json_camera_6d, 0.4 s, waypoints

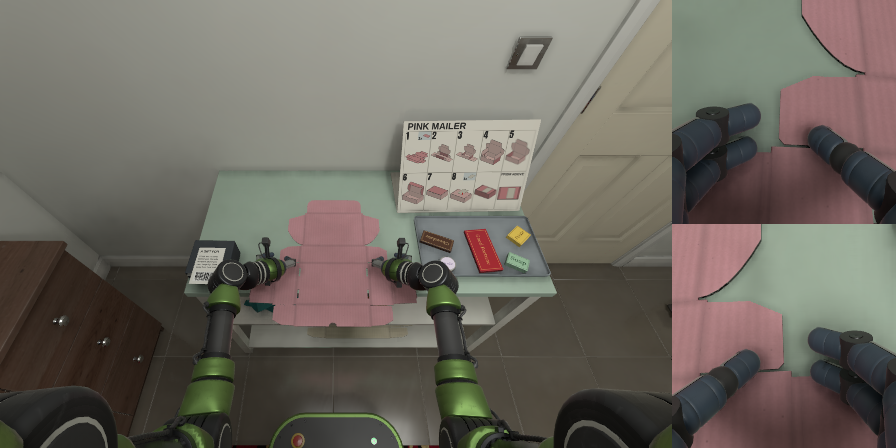R 162 107 987, -4 -12 99, 100 0 4, 30, tips 0 -24 146, 12 23 147, -12 24 147. L -174 106 988, 6 -12 99, 100 2 -5, 30, tips 0 24 146, 12 -23 147, -12 -24 146. Base. Head 0 54. Camera 891, 0 -58 -82
{"right": {"position": [0.162, 0.107, 0.987], "rotation": [0.003, -0.993, -0.117, 0.999, -0.002, 0.043], "gripper": 0.030, "thumb": [0.000, -0.024, 0.146], "index": [0.012, 0.023, 0.147], "middle": [-0.012, 0.024, 0.147]}, "left": {"position": [-0.174, 0.106, 0.988], "rotation": [0.009, -0.993, -0.118, 0.998, 0.015, -0.054], "gripper": 0.030, "thumb": [0.000, 0.024, 0.146], "index": [0.012, -0.023, 0.147], "middle": [-0.012, -0.024, 0.146]}, "base": [0.000, 0.000, 0.000], "head": [-0.001, 0.949]}

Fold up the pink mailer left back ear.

{"right": {"position": [0.158, 0.100, 0.948], "rotation": [0.002, -0.998, -0.056, 0.998, -0.001, 0.055], "gripper": 0.031, "thumb": [0.000, -0.024, 0.146], "index": [0.012, 0.023, 0.146], "middle": [-0.012, 0.025, 0.148]}, "left": {"position": [-0.166, 0.099, 0.948], "rotation": [0.000, -0.999, -0.052, 0.999, 0.003, -0.049], "gripper": 0.030, "thumb": [0.000, 0.024, 0.146], "index": [0.012, -0.023, 0.147], "middle": [-0.012, -0.022, 0.146]}, "base": [0.000, 0.000, 0.000], "head": [-0.001, 0.949]}
